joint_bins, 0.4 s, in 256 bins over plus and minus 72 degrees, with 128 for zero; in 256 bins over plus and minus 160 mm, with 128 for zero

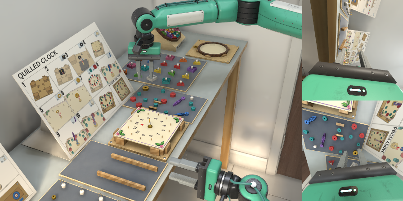R joints 90 26 -91 66 90 -89 -71, 739 -186 96, 1 0 -100, 93 36 1, 32. L joints -10 33 -36 137 -56 -52 159, 476 188 60, 100 0 1, -1 1 100, 44. Torso joints 549. Base. Camera 207 874 768, 36 -75 -55, -91 -42 -3

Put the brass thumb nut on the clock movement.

124 129 128 117 127 131 55 73 128 128 128 128 128 128 128 103 127 128 128 128
